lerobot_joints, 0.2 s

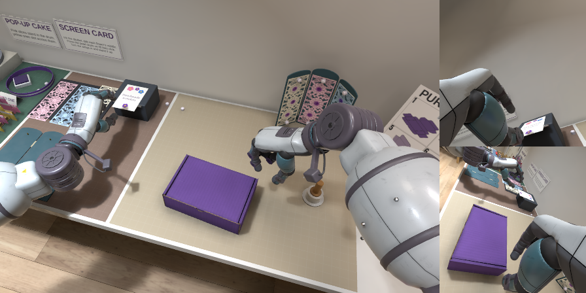R joints 70 66 -59 98 98 -58 -42, 672 -342 147, 1 0 -100, 45 89 0, 18, tips 21 31 153, 23 84 155, 9 55 93. L joints 42 33 -49 105 -51 -57 94, 786 134 125, 82 3 -57, -56 -19 -81, 19, tips 21 -31 153, 23 -85 155, 9 -54 93. Torso joints 513. Base. Camera 236 -320 745, 62 14 -77, 26 -97 3
{"right_j1.pos": 70.2, "right_j2.pos": 65.7, "right_j3.pos": -59.2, "right_j4.pos": 98.0, "right_j5.pos": 98.5, "right_j6.pos": -57.7, "right_j7.pos": -42.3, "right_grip.pos": 15, "right_thumb_x.pos": 21.5, "right_thumb_y.pos": 31.2, "right_thumb_z.pos": 153.5, "right_index_x.pos": 22.9, "right_index_y.pos": 84.2, "right_index_z.pos": 154.7, "right_middle_x.pos": 8.8, "right_middle_y.pos": 54.6, "right_middle_z.pos": 92.8, "left_j1.pos": 41.5, "left_j2.pos": 32.6, "left_j3.pos": -49.4, "left_j4.pos": 104.6, "left_j5.pos": -50.5, "left_j6.pos": -57.2, "left_j7.pos": 93.7, "left_grip.pos": 16, "left_thumb_x.pos": 21.4, "left_thumb_y.pos": -30.6, "left_thumb_z.pos": 153.3, "left_index_x.pos": 22.9, "left_index_y.pos": -85.1, "left_index_z.pos": 155.0, "left_middle_x.pos": 8.7, "left_middle_y.pos": -54.4, "left_middle_z.pos": 93.2, "t1.pos": 512.9, "forward.pos": 0.0, "left.pos": 0.0, "turn_left.pos": 0.0}

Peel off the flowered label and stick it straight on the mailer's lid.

{"right_j1.pos": 70.2, "right_j2.pos": 65.7, "right_j3.pos": -59.2, "right_j4.pos": 98.1, "right_j5.pos": 98.5, "right_j6.pos": -57.7, "right_j7.pos": -42.3, "right_grip.pos": 15, "right_thumb_x.pos": 21.5, "right_thumb_y.pos": 31.9, "right_thumb_z.pos": 153.3, "right_index_x.pos": 22.7, "right_index_y.pos": 84.3, "right_index_z.pos": 154.7, "right_middle_x.pos": 7.9, "right_middle_y.pos": 54.5, "right_middle_z.pos": 92.8, "left_j1.pos": 40.8, "left_j2.pos": 32.3, "left_j3.pos": -49.8, "left_j4.pos": 103.2, "left_j5.pos": -52.4, "left_j6.pos": -56.7, "left_j7.pos": 95.7, "left_grip.pos": 16, "left_thumb_x.pos": 21.6, "left_thumb_y.pos": -30.4, "left_thumb_z.pos": 153.3, "left_index_x.pos": 22.9, "left_index_y.pos": -85.5, "left_index_z.pos": 155.3, "left_middle_x.pos": 8.7, "left_middle_y.pos": -54.4, "left_middle_z.pos": 93.3, "t1.pos": 512.4, "forward.pos": -0.1, "left.pos": 0.0, "turn_left.pos": 0.0}
